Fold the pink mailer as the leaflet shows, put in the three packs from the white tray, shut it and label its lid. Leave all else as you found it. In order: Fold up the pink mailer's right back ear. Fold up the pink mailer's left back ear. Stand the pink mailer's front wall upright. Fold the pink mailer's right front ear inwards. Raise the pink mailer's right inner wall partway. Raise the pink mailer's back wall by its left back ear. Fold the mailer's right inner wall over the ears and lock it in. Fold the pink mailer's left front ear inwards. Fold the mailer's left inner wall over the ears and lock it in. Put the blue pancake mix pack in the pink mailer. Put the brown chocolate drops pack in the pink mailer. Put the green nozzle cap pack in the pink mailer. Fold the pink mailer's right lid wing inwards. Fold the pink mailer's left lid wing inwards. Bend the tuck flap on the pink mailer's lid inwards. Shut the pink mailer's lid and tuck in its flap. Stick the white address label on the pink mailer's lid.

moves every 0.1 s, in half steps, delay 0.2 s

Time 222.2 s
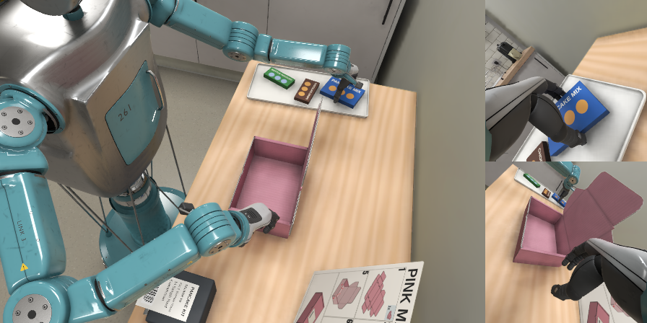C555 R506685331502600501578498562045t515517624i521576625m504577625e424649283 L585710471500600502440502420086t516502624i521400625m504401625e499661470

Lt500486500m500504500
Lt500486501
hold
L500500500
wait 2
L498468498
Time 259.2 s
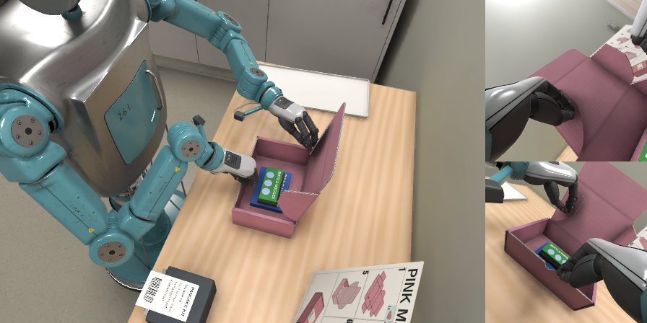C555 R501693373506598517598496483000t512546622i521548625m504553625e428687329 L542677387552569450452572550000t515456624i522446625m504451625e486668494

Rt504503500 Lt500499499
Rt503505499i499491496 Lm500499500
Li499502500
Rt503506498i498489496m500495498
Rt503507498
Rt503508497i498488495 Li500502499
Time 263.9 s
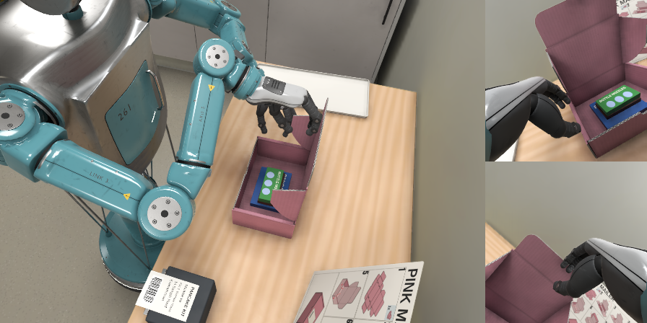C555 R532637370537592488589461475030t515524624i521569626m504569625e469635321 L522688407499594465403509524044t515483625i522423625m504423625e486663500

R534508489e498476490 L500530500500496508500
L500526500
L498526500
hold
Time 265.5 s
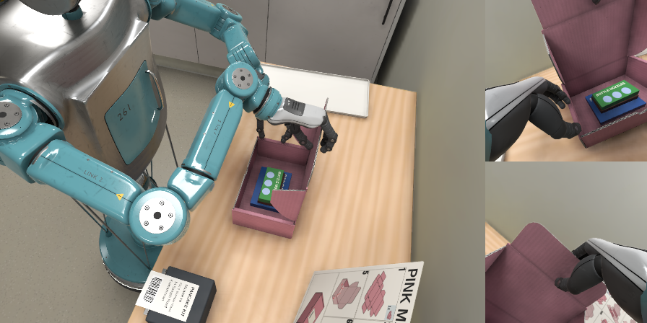C555 R540652367539591488588459475012t515533624i521558625m504562625e466639317 L522692407491593464402498520045t516483624i522423625m504423625e486664499

R494512502489500466500 Lt497501501
R496512500489500466500t500500501
R498512500489500466500t500503500i500498500m500499500e490520494
R500514498489500466500t501508498i500494498m500498499e492518496
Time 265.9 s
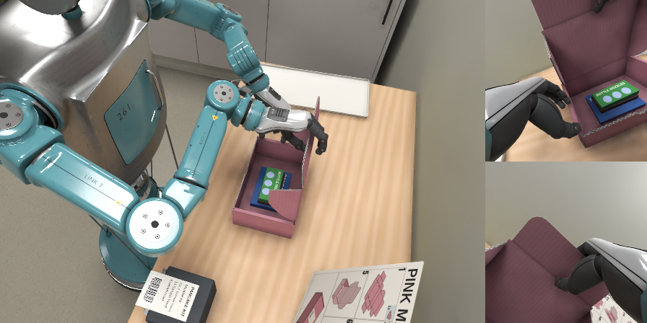C555 R538654368562577482574436479016t515531624i521563625m504561625e462645314 L522692407491593464402498520045t516483624i522423625m504423625e486664499

R504516498489500466500t501511497i500492498m500497499e490520500 Lt496501500
R506516496489500466500t501509497i500494498m500498499e490522502 Lt496502500
R508516496489500464500t501507498e492522506
R510518496487500464500t501505498i500499500e494522508
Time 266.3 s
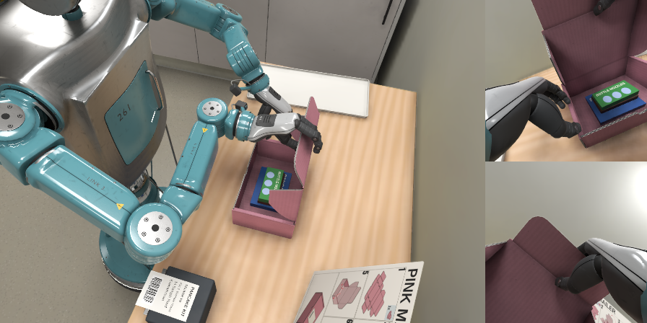C555 R538655368578558477556418484011t515533624i521560624m504559624e461649314 L522692407491593464402498520045t515483625i522423625m504423625e486664499

R510516496487502464500e496520512
R510516496489502464500t500503499e500518514
R512516494489500464500
R516516495489500464500t500501500
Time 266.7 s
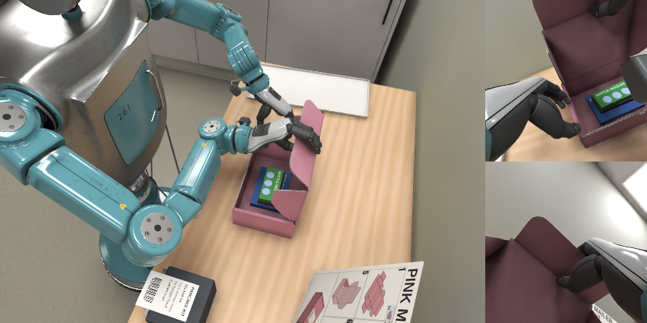C555 R539656368590534474533406491008t516536623i521560624m504559624e460653316 L522692407491593464402498519045t515483624i522423625m504423625e487664499

R518514495489500464500t500501500
R518514493489502464500
R520512493489502468500
R516508495493500478500
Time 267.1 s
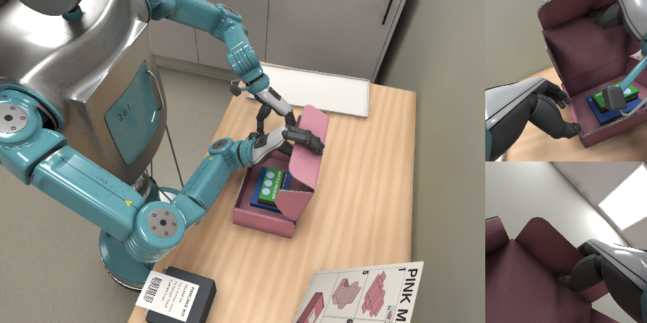C555 R542657367596508472508400498006t515538622i521559624m504559624e460657321 L522692407491593464402498519045t515483624i522423625m504423625e487664499

Rt500499501 Lt496502501
R504502498m500501501
Rt500498501
Ri500500501
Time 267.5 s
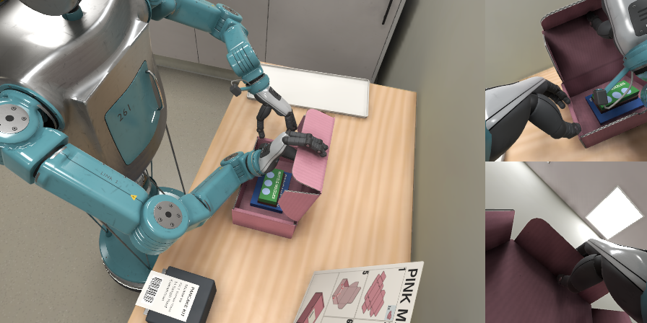C555 R543658366596495472495400502006t515538623i521559624m504559624e461658323 L522692407491593464402498519045t515483625i522423625m504423625e487664499

R500500500502502508500t500499500i500500501 Lt496502500
R490496502505502522500t500501500i500499500m500499500e497486478
R482492503509500532500t500499500i500500499m500500499e495482468
R480490505511500536500t500498500i500501499m500502499e493484468
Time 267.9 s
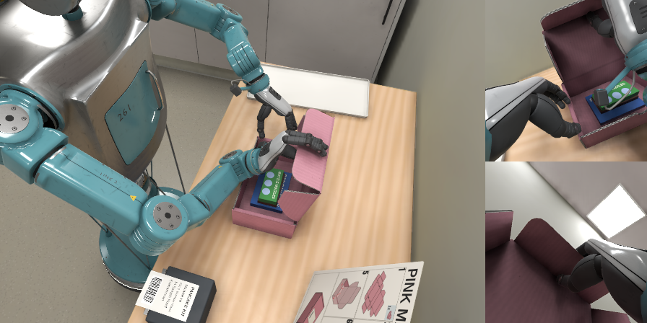C555 R542657367596502472502400500007t515538623i521560625m504559625e460657321 L522692407491593464402498519045t515483625i522423625m504423625e487664499

R482488505511500538500t500497500i500503500m500503500e495486474
R482484505511500538500t500496500i500503500m500504500e497484478
R480478505511500536500t500489501i500511501m500509501e501482482 Lt496502500
R480470505511500536500t500483501i500518500m500514501e504480488
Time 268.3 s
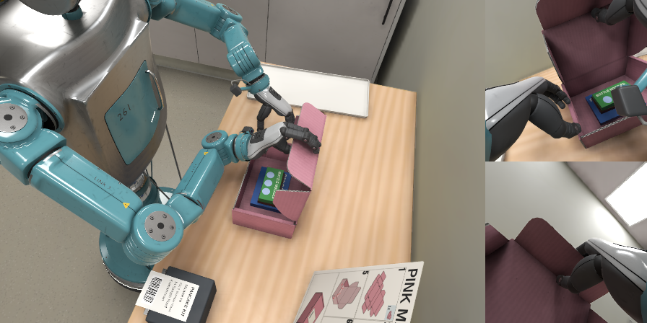C555 R538656368591531473530405492012t515535623i521562625m504562624e459653315 L522692407491593464402498520045t515483625i522423625m504423625e487664499

R484466505511500536500t500479501i500520500m500517501e508476492
R486466506511500536500t500483501i500514500m500515500e512474498
R486462506511500536500t500489500i500506500e516470503
R488460504511500538500
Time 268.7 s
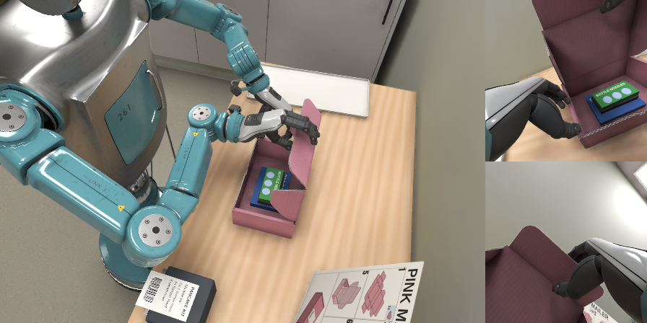C555 R533650369580556477554417485052t515515624i521583625m504580625e461649314 L522692407491593464402498519045t515484624i522423625m504423625e487664499

R492458502511500538500
R494456502511500538500
R498458502511500538500
R502462500511500538500e521456517 Lt496501500
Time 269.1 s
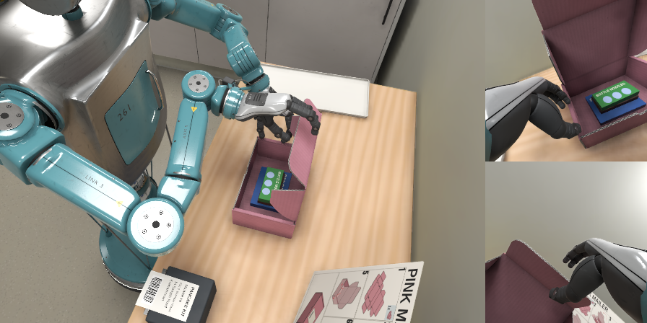C555 R530641370561577482574436479059t515510624i521584625m504584625e465642316 L522692407491593464402498519045t515484624i522423625m504423625e487664499

R512470498511500536500e520440509
R526478493511500536500e516430505
R540490487511500538500e510432500
R553500484511500538500e508434504
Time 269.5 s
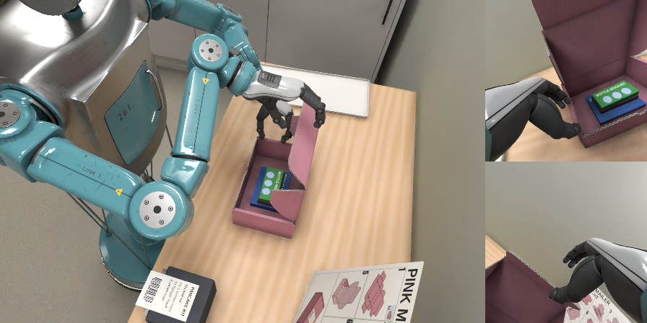C555 R531635370538592488588460475059t515510624i521584625m504584625e469630318 L522692407491593464402498519045t515483624i522423625m504423625e487664499

R546504488509500528500e506452506
R526502493506500514500e500478500
hold
Lt496501501
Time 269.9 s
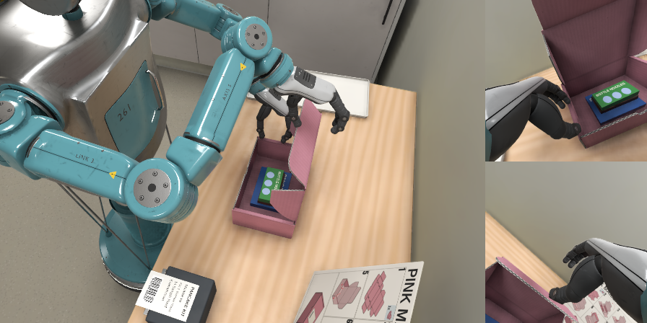C555 R538635368518598494594481473059t515510624i521584625m504584625e470620319 L522692407491593464402498519045t515483624i522423625m504423625e487664499

hold
R506506498502500502500
R520516495504500514500
R532530491507500524500
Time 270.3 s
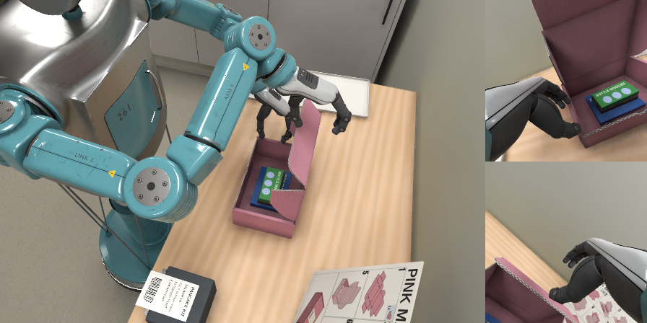C555 R538635368518598495595482473059t515510624i521584625m504584625e470620319 L522692407491593464402498519045t515483625i522423625m504423625e487664499

R526546493507500522500
R506558496505498516500
R472550507e493522484
R441536516500500502500e487506470
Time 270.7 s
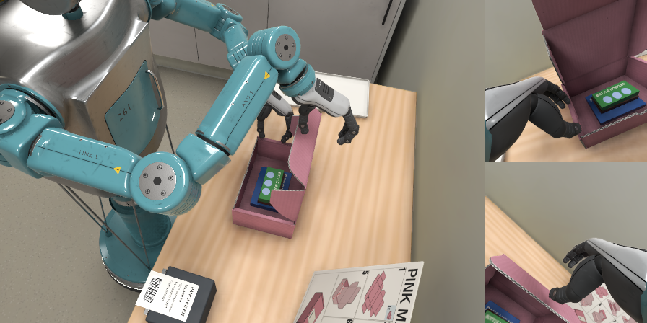C555 R542644367503600499596497473059t515510624i521584625m504584625e471623322 L522692407491593464402498519045t515483625i522423625m504423625e487664499

R427532519500500504500e487508472 Lt496501500
R427538519502500508500e489520478
R433546518504500510500t499498500
R435550518504500512500e492520488
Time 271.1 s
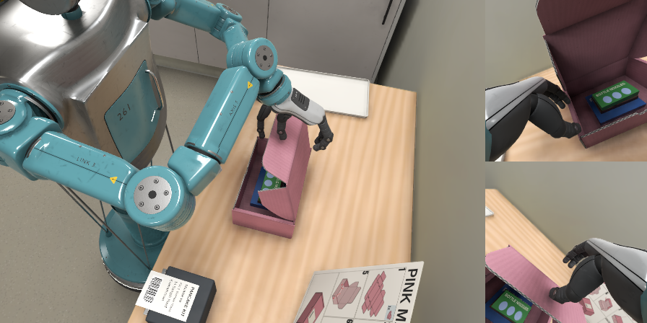C555 R528651371500600500596500473058t516511624i521584625m504584625e469626317 L522692407491593464402498520045t515483625i522423625m504423625e486664499

R441554516504500514500t499497501e492510488
R449558516504500514500e492504488 Lt496501500
R460556513e494502490
R470550507t500498500e494508492
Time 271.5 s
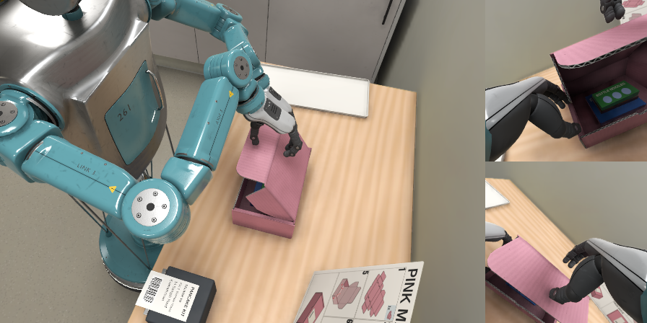C555 R514662374491600502596509474060t515509625i521584625m504584625e467629314 L522692407491593464402498519045t515483625i521423625m504423625e487664499

R482546505496500490500
R490546502493500478500
R496540500491500470500t501501500
R502532498491500466500
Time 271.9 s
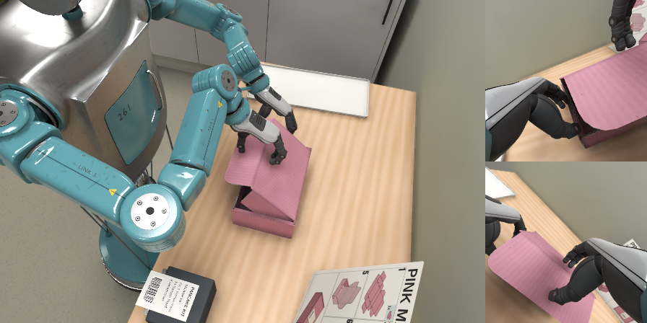C555 R510672376498600500596502473063t515506625i521584625m504584625e465632312 L522692407491593464402498519045t515483624i521423625m504423625e487664499

R506528498489500466500t500504500
R508528498489500466500t500505500
R514532496489500464500t500506500e500518508
R516532495491500466500t500507500
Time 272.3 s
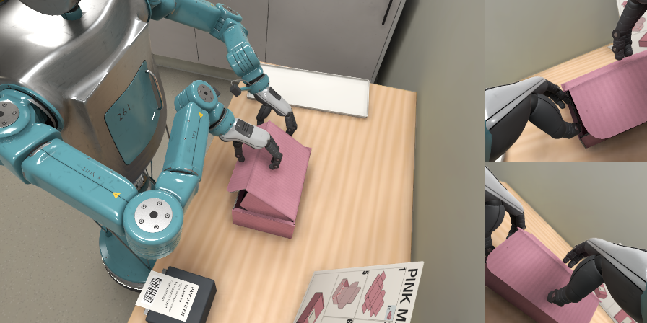C555 R510678376522597493594477474065t515505624i521584625m504584625e465637313 L522692407491593464402498519045t515483624i521423625m504423625e486664499

R514522496495500478500t501508500
Rt501508500
Lt496502500
Rt501507500
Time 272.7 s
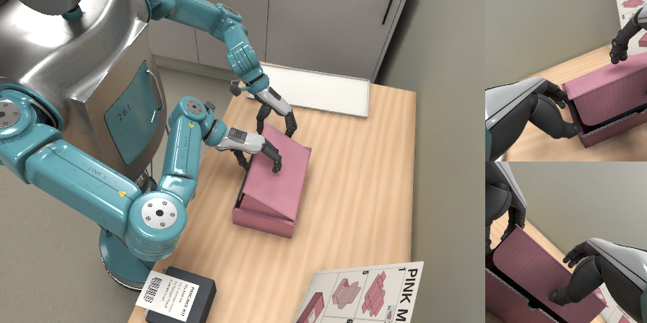C555 R512682375537592489589462476061t515508624i521584625m504584625e464639314 L522692407491593464402498519045t515483624i521423625m504423625e487664499

hold
hold
hold
R504514498500502502500
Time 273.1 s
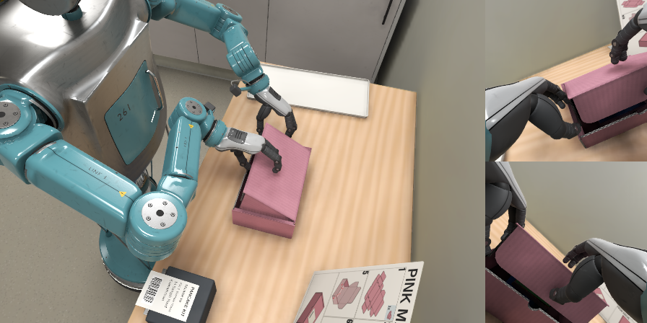C555 R512682375537592489589461476059t515510624i521584625m504584625e464639314 L522692407491593464402498519045t515483624i521423625m504423625e486664499

R502528498500502504500
R502534498502502506500t502504500
R502532498502500506500 Lt495502501
R498524498504494512500t502503500
R494514498505486520500e491486478
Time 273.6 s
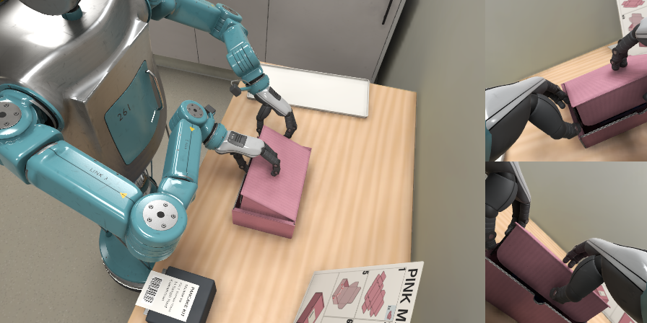C555 R511687375534594490590465475059t515511624i521584625m504584625e463642314 L522692407491593464402498519045t515483624i521423625m504423625e486664499

R494510496505486526500t500504501
R496510496505490530500
R500512498507494532500i500498501m501496501
R504512500507498532500t499502500m501495501
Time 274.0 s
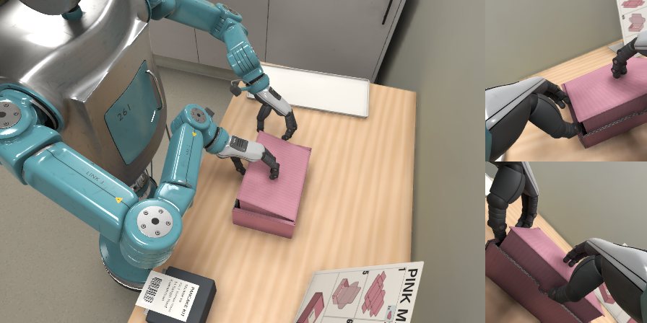C555 R509689375521598495596478481061t517511625i521586625m504588625e462640310 L522692407491593464402498519045t515483625i521423625m504423625e486664499

R504516500507500530500t499501499m501498500
R504520500505500528500t499504499i500495499 Lt496502500
R504514500503500518500t499497499i500500499m500497499
hold
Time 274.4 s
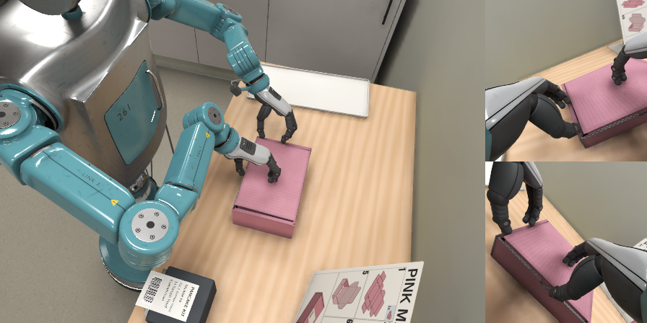C555 R509692375500600499598500482057t516513625i521584626m504586626e462639310 L522692407491593464402498519045t515483625i521423625m504423625e487664499

hold
Rm500498501
Ri500501501m500497501
R500492496t500507501i500494501m500494501e502488496 L500512500502502496500t499496500i500504500m500505500
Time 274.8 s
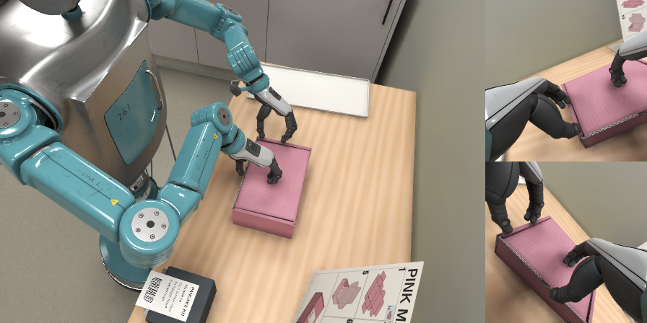C555 R509692375497600500598503482059t515510624i521584625m504585625e462639310 L522692407491593464402498519045t515483624i521423625m504423625e486664499

R496462492500498502500t500512500i500488500m500489500e500470488 L502490502504506494500t500496500
R487442480498500492500t500512500m500488500 L508476500504514492500t500496500i500504500m500505500
R467452465495502478500t500510500i500488500m500488500 L514474494504526488500t500496500i500504500m500504500
R456476452491504470500t500508500i500495500m500495500 L516482491508534488500t500496500
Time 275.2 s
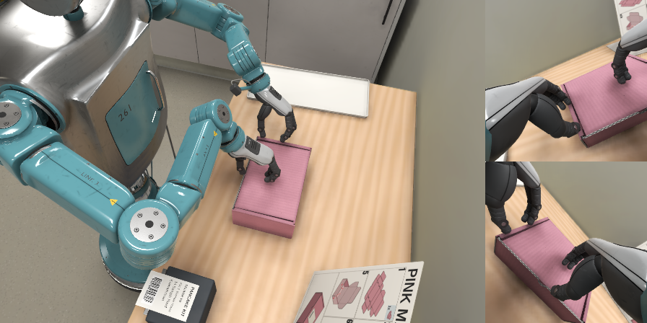C555 R508687374497600500598503483044t515518624i521575625m504578625e462636309 L522690407491594466403498523039t515480624i521427625m504427625e487664499

R452494450491504466500t500502500i500495500m500495500 L518486489508538488500t501493499i499504500
R458506452491504466500t500503500m500497500 L518486491508538490500t500499500i500501500
R466514457491504466500t501505499i500494499m500497499 L518486493508536490500t501494499i500503500m500503500
R477522459491504466500t500501500i500499500m500499500e467524475 L518488491508536490500t500501500i500499500m500501500
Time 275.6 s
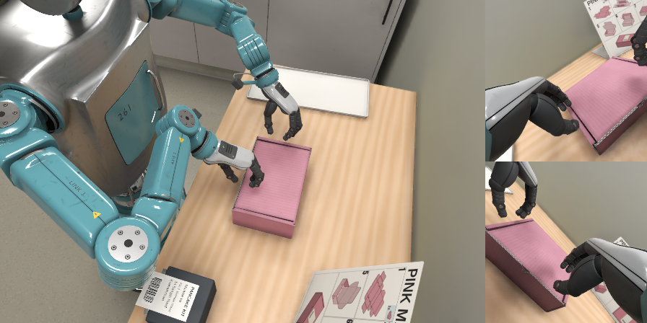C555 R499682363522597494595477480027t515526624i521567625m504568625e454636298 L526686405491596475413504549029t515475624i521431625m504430625e491658499

R485532459491502464500t500505499i500497499m500498499e467528479 L518488491508536490500i500499500
R481536459491502464500t500499500i500502500m500500501e465532481 L516488491508538490500m500499500
R470538455491504464500e455540476 L516488491510538490500m500499500
R456530450493504464500e429552471 L516486491510536490500
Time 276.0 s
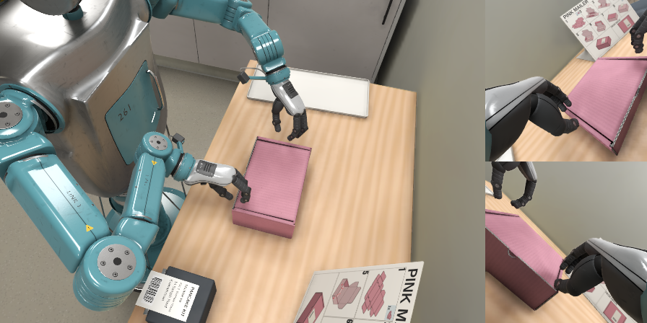C555 R495688354546588487586452481020t515530624i521564625m504566625e446642293 L530683404492598484430506571029t515475624i521431625m504431625e495653497

R442522446493504464500e399558464 L516486491508536490500
R428510441491504464500e379548460 L516488491508536490500
R416498437489504464500e365530463 L516488491508538490500
R418490443491502468500e371512467 L514490493508534490500
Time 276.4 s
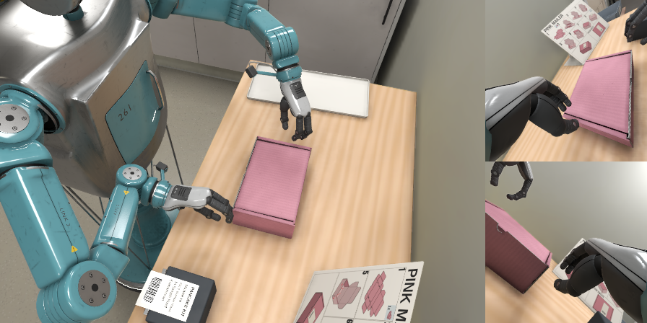C555 R484692342567572481570431482024t515528624i521566625m504567626e427653286 L533681402496600492451505587030t515475624i521430625m504431625e499649493

R434486456493502476500e393498476 L510492494506526492500
R447486464495502482500e420488485 L508494494506520494500
R451486466496502486500e438480488 L510494496504518494500
R441490462496502486500e434474488 L506496496504514496500
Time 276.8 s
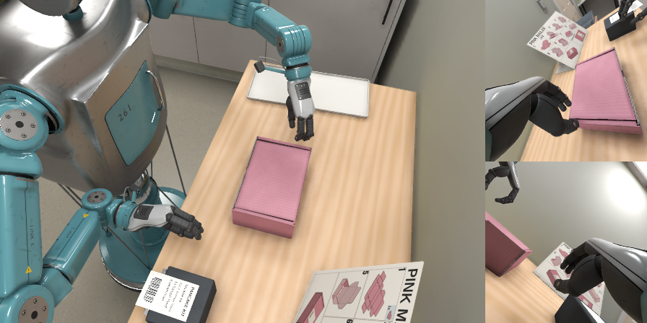C555 R470689332578558477556418484024t515528624i521566625m504567626e404653281 L536679401500600498471502596030t515475624i521430625m504431625e502647489

R426494453494502486500
R414502445495502484500 L500500500
R412510443496502486500
R414518443496502486500e454474498
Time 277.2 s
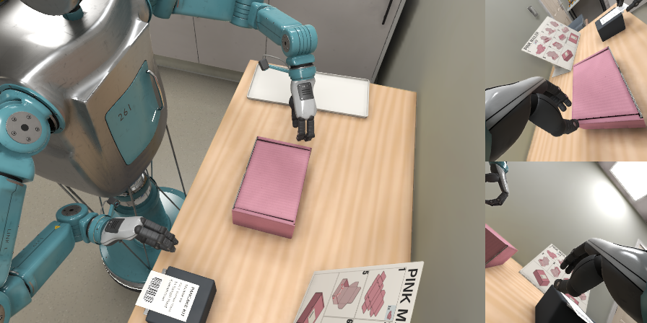C555 R455687322584549474547413487024t515528624i521566625m504567626e390646279 L537678400502600499477501597030t515475624i521430625m504431625e503646488

R418522441494502486500e460484503
R446528450496502490500
R489536466498502494500
R515534481
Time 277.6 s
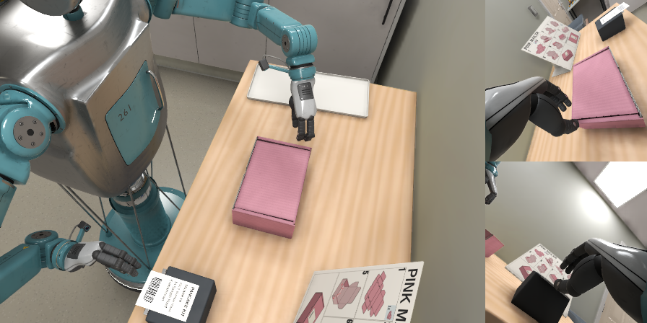C555 R439691311587540473538408489024t515528624i521566625m504567626e383642279 L537678400502600499477501597030t515475624i521430625m504431625e503646488

R514518493
R504504498
hold
hold
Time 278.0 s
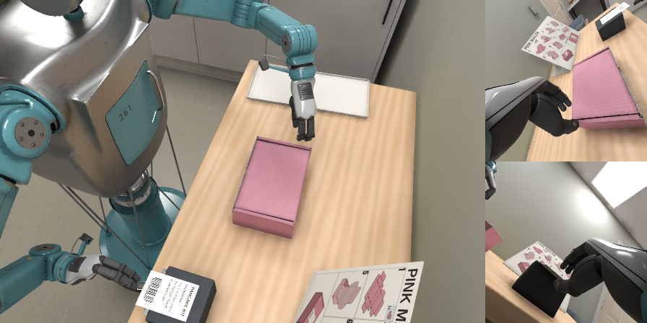C555 R441696308588539472537408489024t515528624i521566625m504567626e384645279 L537678401502600499476501597030t515475624i521430625m504431625e503646488

hold
hold
L498498500
R498500502 L498498502
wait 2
